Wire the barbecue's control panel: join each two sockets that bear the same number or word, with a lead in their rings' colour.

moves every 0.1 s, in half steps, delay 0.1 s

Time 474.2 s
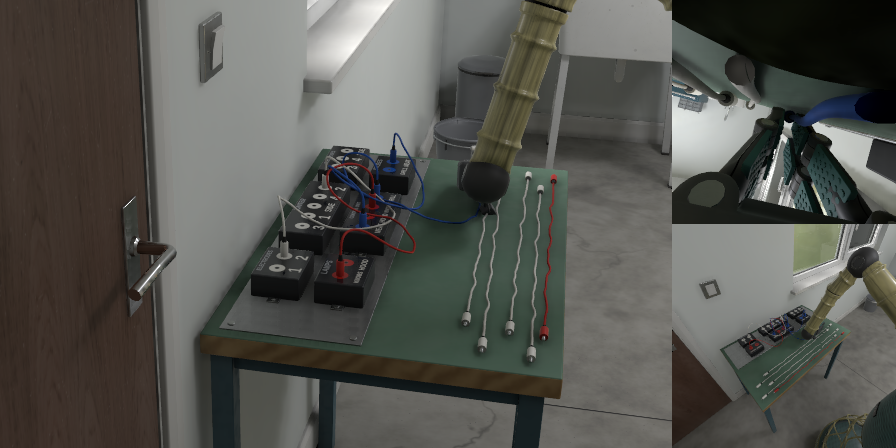C524 R578689758504530595400500504012e617561723

hold
hold
R500484500
R498462500498500502500
R498430498497504505500e542446512
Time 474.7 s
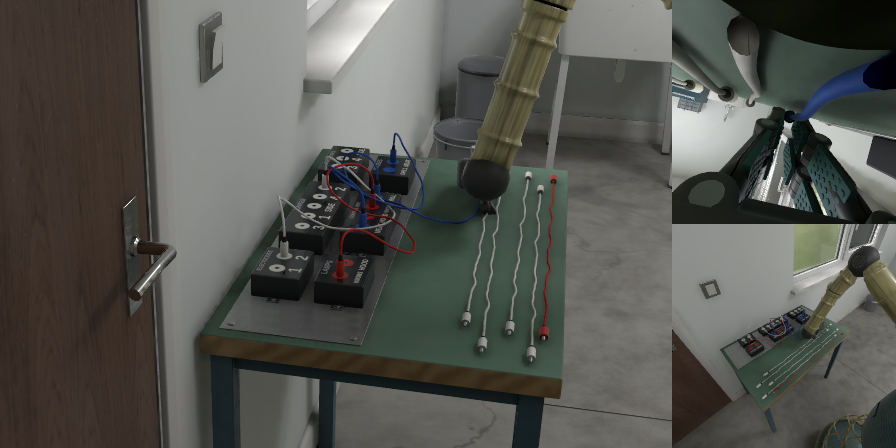C524 R577686758504531595400500504012e619557723

R496408499493508509500e558432524
R484394498486518518500e569428533
R469392494481526525500e572436537
R460404491476530530500e564454540
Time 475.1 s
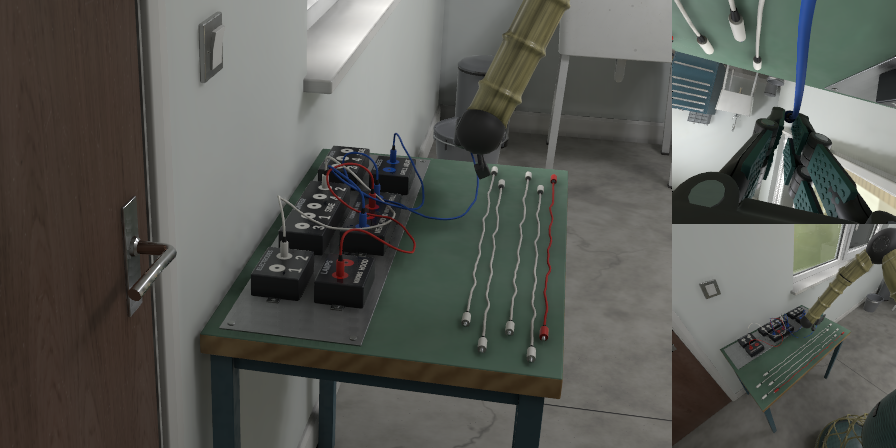C524 R574664758511541591402488517012e633543730

R456424490474530532500e550470542
R455446492476532533500e534488540
R457464492476532533500
R457478492474532534500
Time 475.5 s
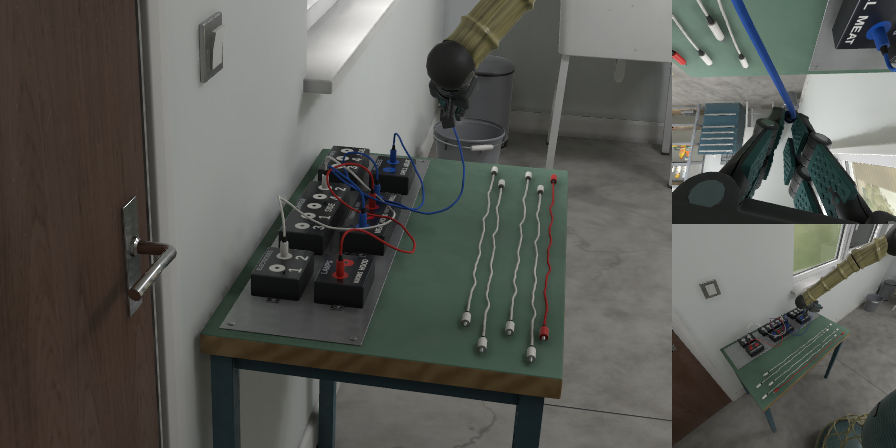C524 R564652755519561577415471543012e642539739

R458486491474532534500
R460492491474530534500
R460496491474530534500e516516544
R462494491474532534500e517518548
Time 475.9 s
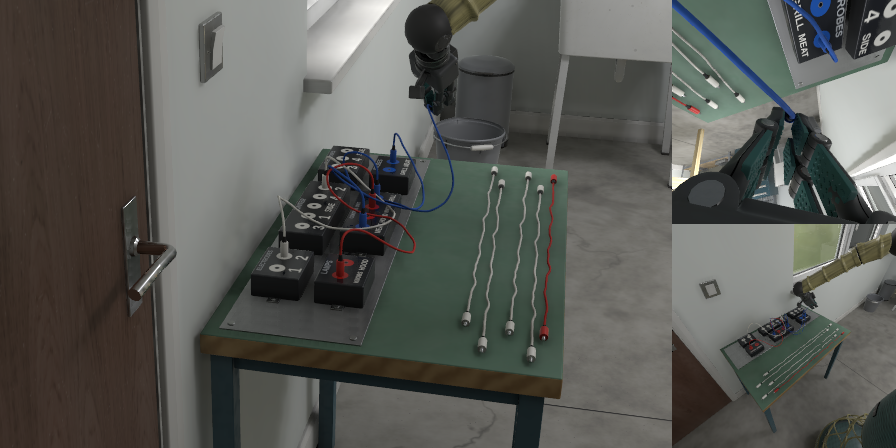C524 R555649753517579559437463568012e645542747

R465496493474532534500
R465496493474530534500
R467496492474530534500
R470496490472532534500
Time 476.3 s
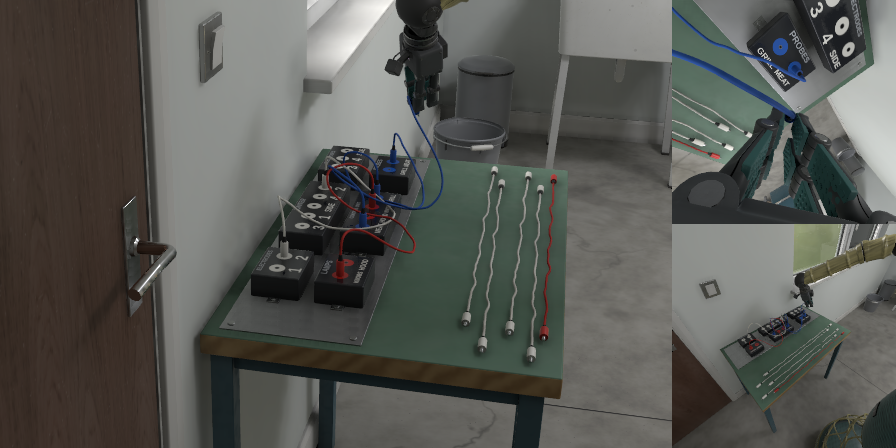C524 R547649752507592539465466587012e649544756

R473498492472532534500
R473500492474532534500e533516548
R477504491474532534500e533518548
R481514493474530534500
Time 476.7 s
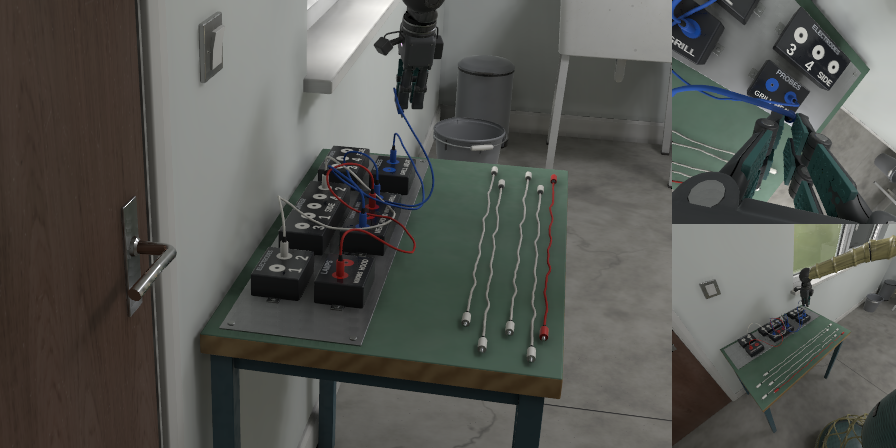C524 R541649750491597521495479598012e655548765

R485528494474530534500
R495550497478526529500
R502568500481520525500
R504576499488512516500e501524522
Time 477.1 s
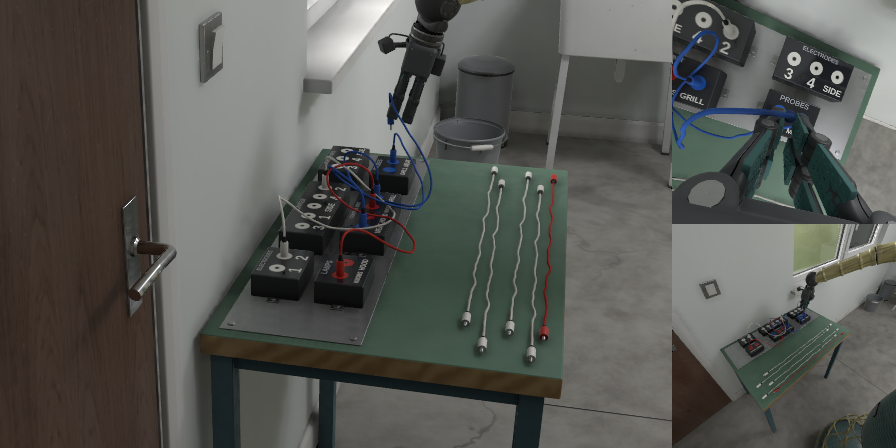C524 R539659750472596508518497598012e660551772

R504574499495506507500e485524510
R504560497e480520503
R502540498
R502520500
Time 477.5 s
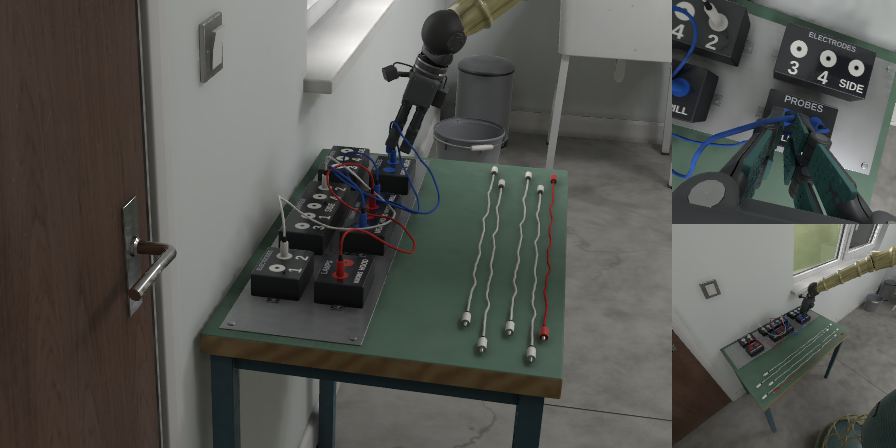C524 R540672749470595506520500598012e657555774

hold
hold
hold
R502502498498500500500
R502506498
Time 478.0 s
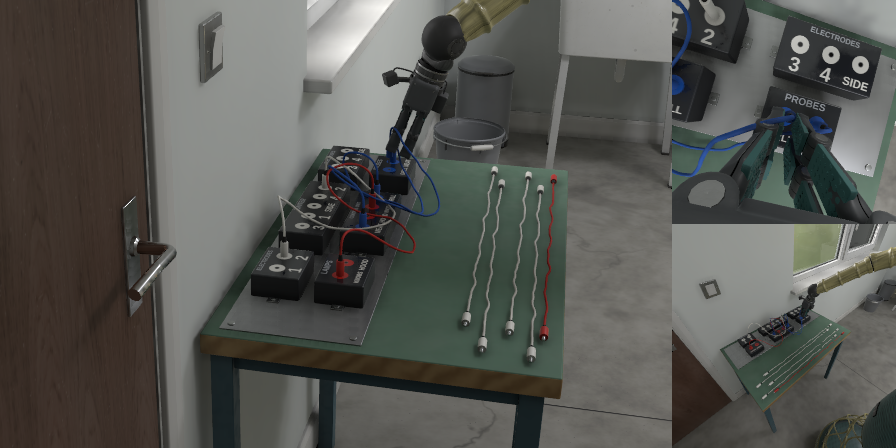C524 R540673749470595506520500598012e657556774

R502512500498500500500
R502518500498500500500
R502522500
R502526500
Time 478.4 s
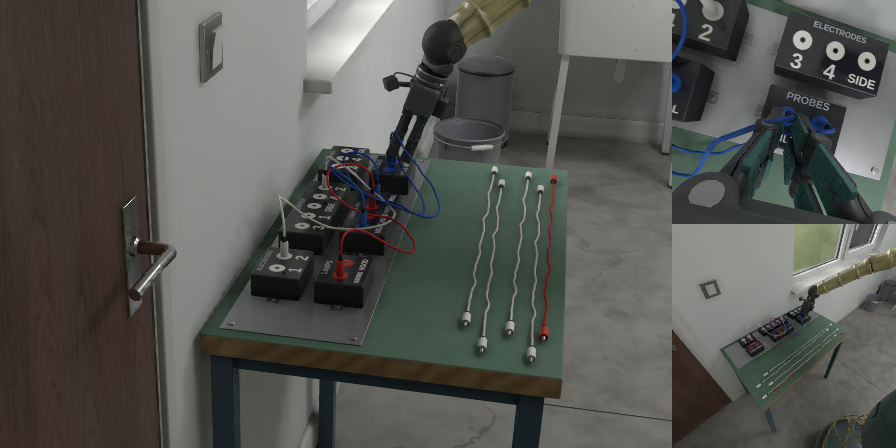C524 R540676750469595505520502598012e656557774

R500526498
R500526498e490514503
R500526498e491516505
R500528500497500496500e490516503
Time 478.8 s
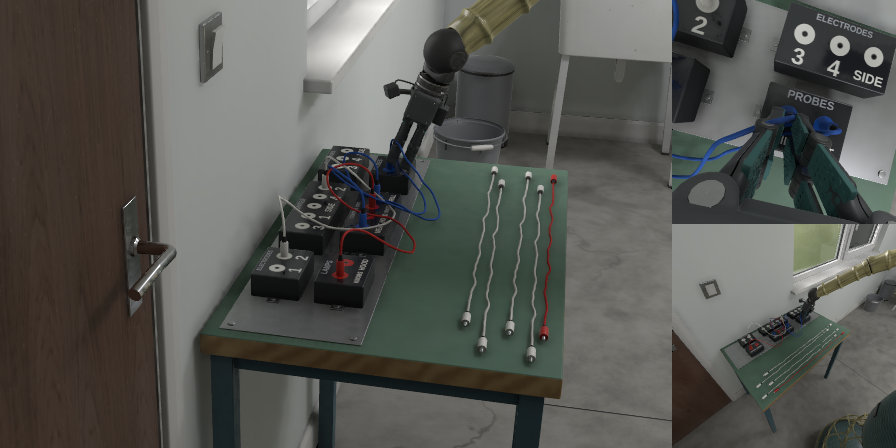C524 R540679749468595505521501598012e654558774

hold
hold
R502516500
R502512500
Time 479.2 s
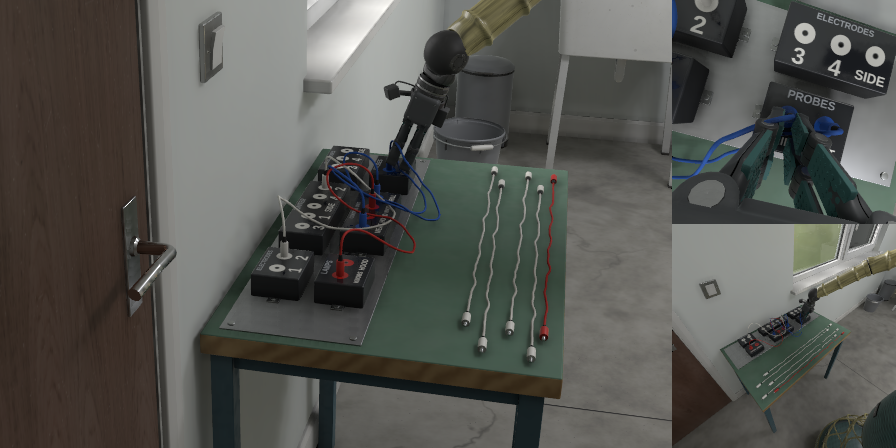C524 R540679749468595505521502598012e655558774

R502504500
R500498498
hold
R500498498
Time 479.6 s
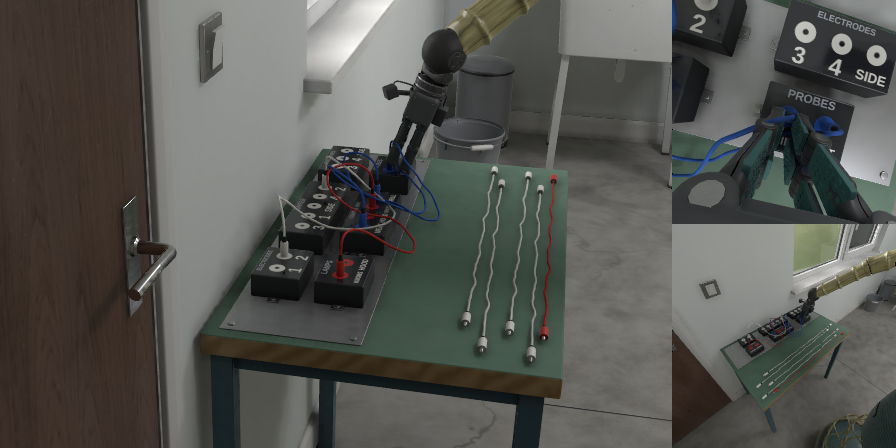C524 R540679750470595504521502598012e654558774

hold
hold
R502498498500500500516
hold
hold
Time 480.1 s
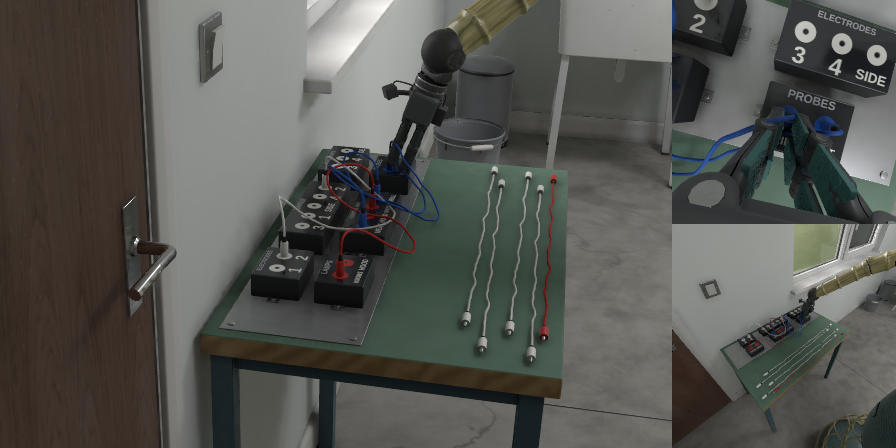C524 R540679749470595504521502598026e655558774

hold
hold
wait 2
R504482499
R508462499
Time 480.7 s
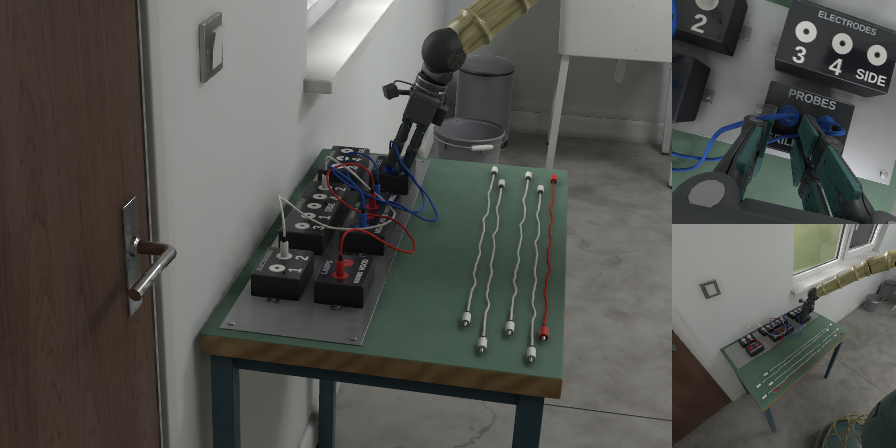C524 R540679749470595504521502598028e655558774

R516438496e536480509
R519420493e544476512
R521410493494504497500e546476514
R520414487487510492500e538484513
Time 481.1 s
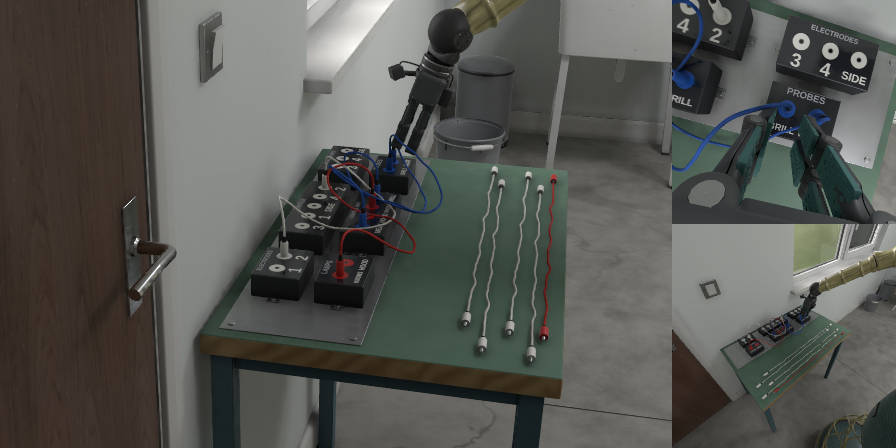C524 R544664749470595504521503598028e664553777

R518430467480518485500e519494507
R512450442473524479500
R510472412467528476500
R511486389465530477500e468508486
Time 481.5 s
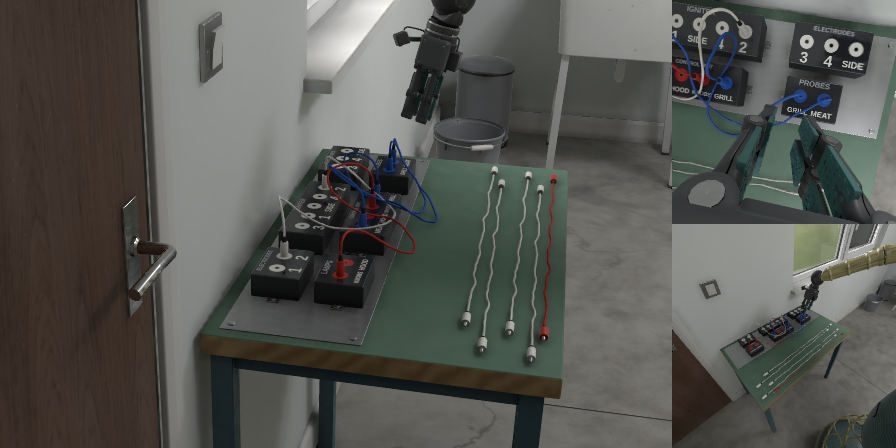C524 R547651740481598491536516592028e665551776

R512492377465530477500e466512486
R513496373462528475500
R511496371465528477500
R511494369465528477500e466514484
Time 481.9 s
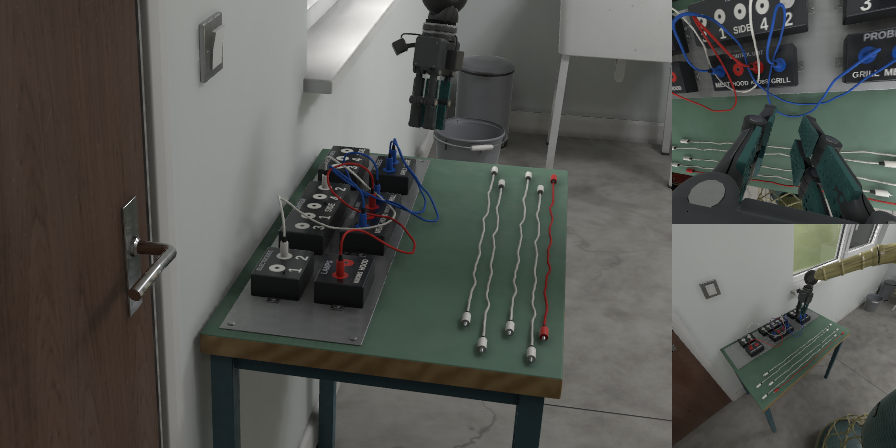C524 R550649714494595469559529575028e658553772

R513494369465526479500e466520490
R513496371465526479500e466520490
R513498371467528478500e466520490
R513498369467528478500
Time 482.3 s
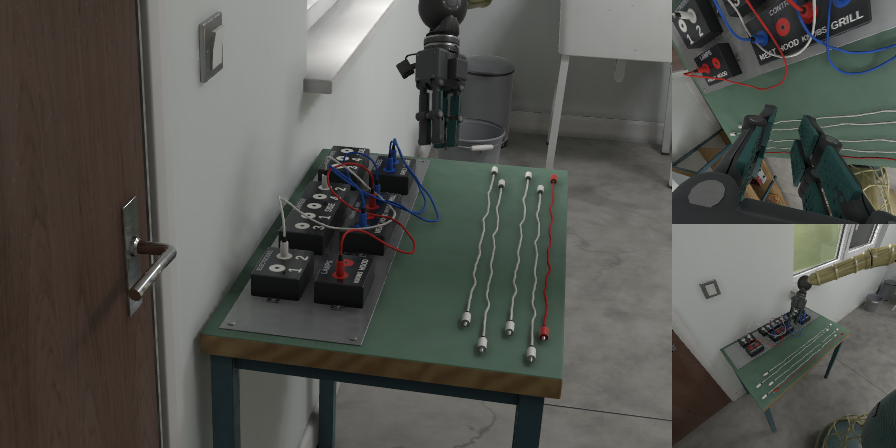C524 R552648686500585447577534554028e651556769

R513498371465528479500
R513498373465528479500
R513500373465528479500e463540495
R513502371465528479500e459550497
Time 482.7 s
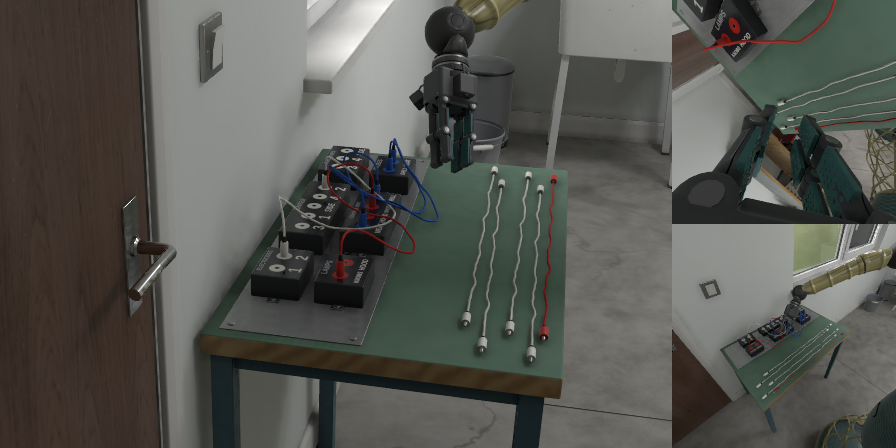C524 R555647658500570429591529528028e643561766

R513512373463528479500
R514524377463528477500
R513544385465530477500
R510562398465530479500e439610498
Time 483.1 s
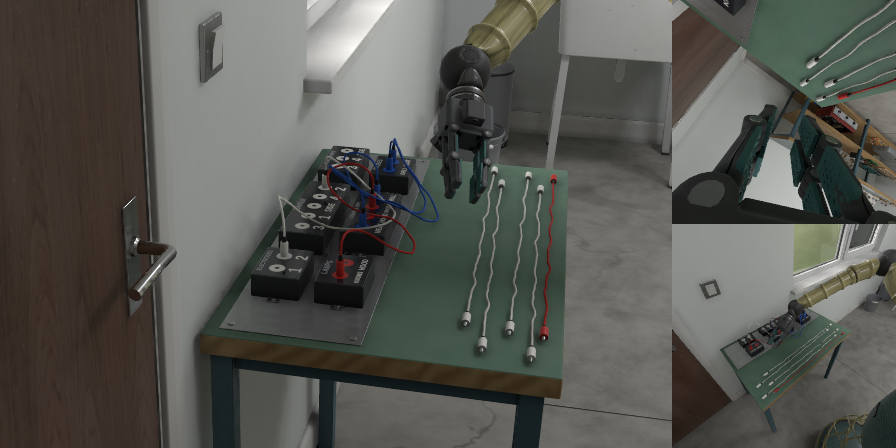C524 R558650631494550414598517503028e632575764

R508576426469524482500e448620507
R504586455476520485500e462632517
R503588479482516488500e474630520
R501586494489510493500
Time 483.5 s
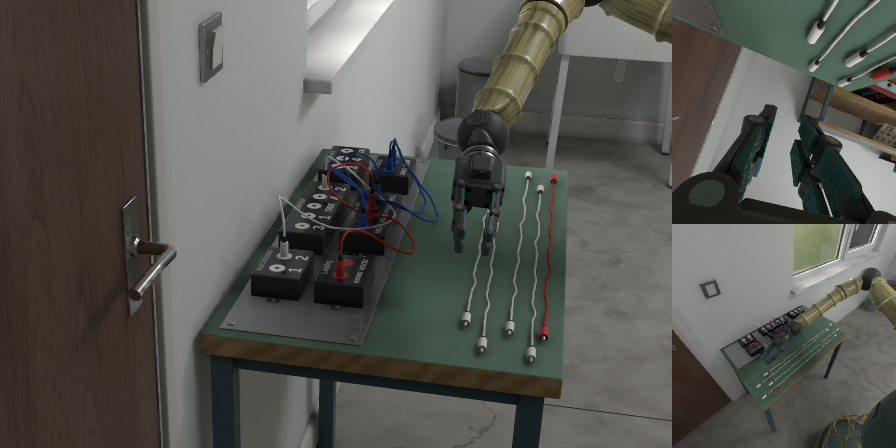C524 R560667617484534408599503484028e623600766

R500570500494504497500
R500550500
R500526500
R502512500
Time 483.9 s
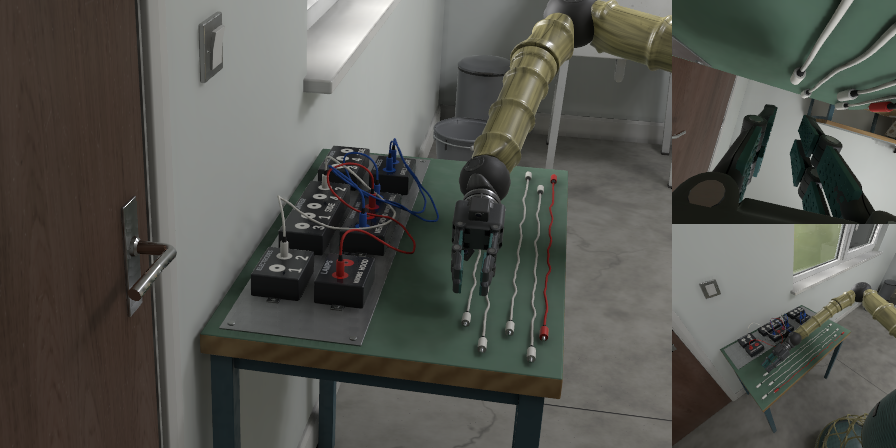C524 R560680617482531407598500481028e622613768

hold
hold
R500504498500502500492
R500512498
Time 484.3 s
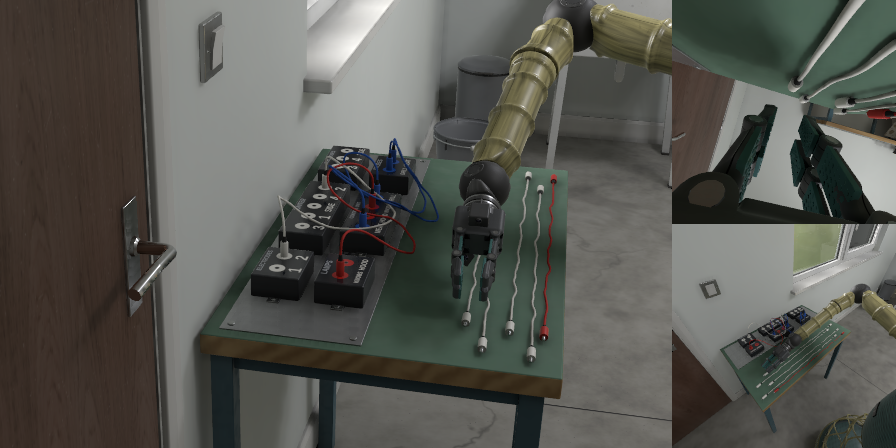C524 R560680617482531407598500481028e622614768

R498520498
R498526498
R498528498
R500528498
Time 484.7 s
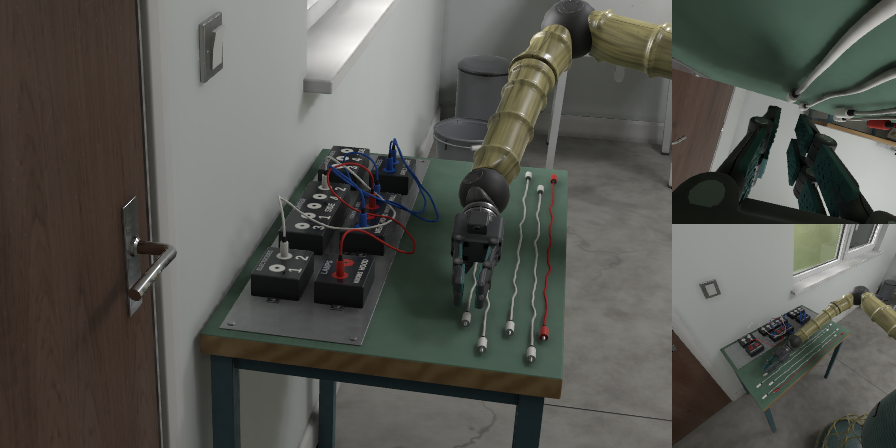C524 R559685617481531407598500480020e621619767

R500522500
R500514500
R500508500
hold
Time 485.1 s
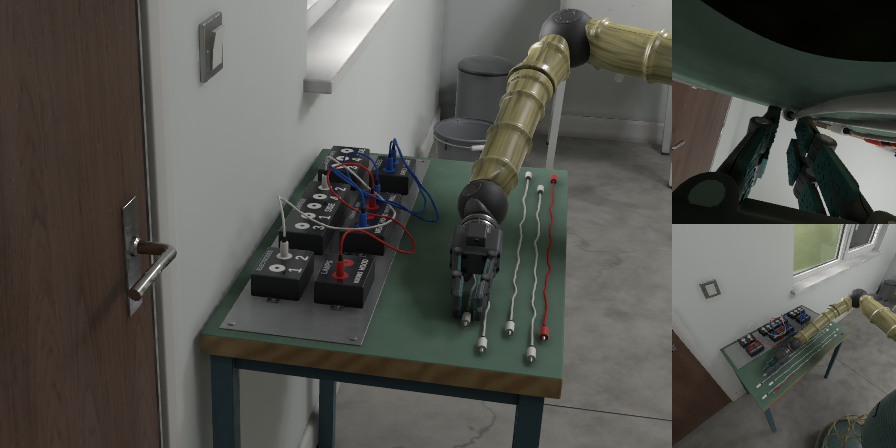C524 R559689617481531407598500480020e621622767

hold
R500502498502502500490
R500502498502502502490
R500502500500500502480
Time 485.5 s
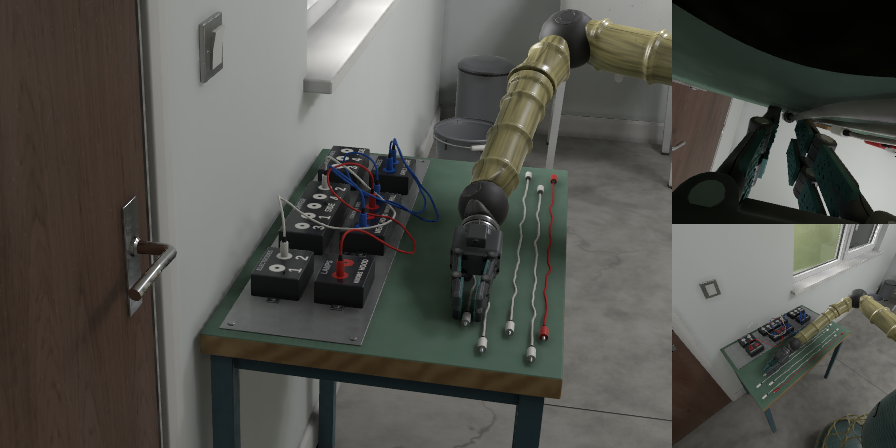C524 R559689616481531407598500480012e621622767

R500502500
hold
hold
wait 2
R500484500
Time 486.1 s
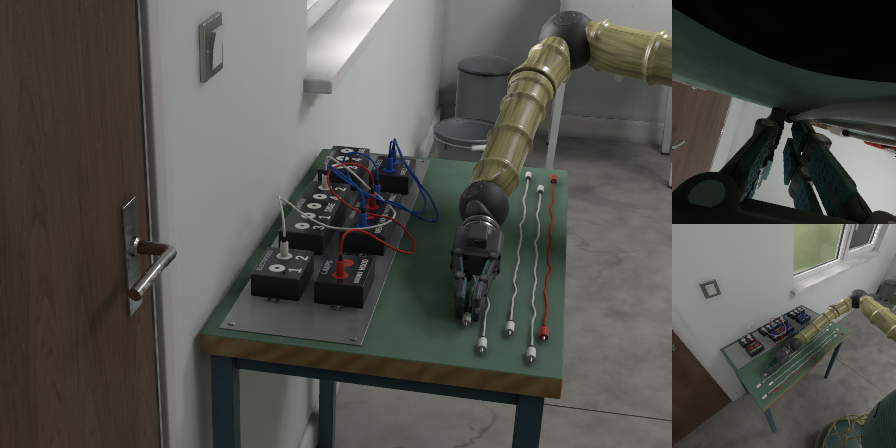C524 R559689616481531407598500480012e621622768

R498462500
R498432502504496501500
R495414507509492505500
R485408520515488508500e514368482
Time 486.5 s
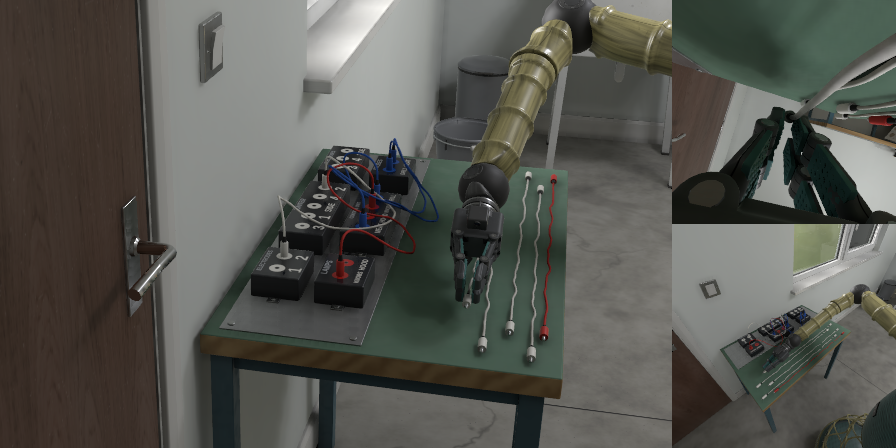C524 R559677618482533407598503482012e622607766

R477416535520486511500e522370481
R467424553522482513500
R459430566526478517500
R452436577531476518500
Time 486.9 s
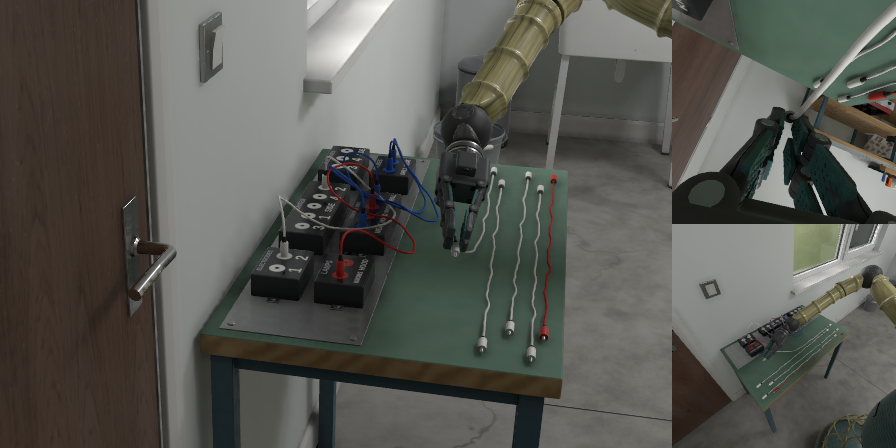C524 R552660628490546412599515497012e627579761

R445446588535474519500
R440460597537470521500
R439476601537468523500e509446462
R439486601537470523500e502464467
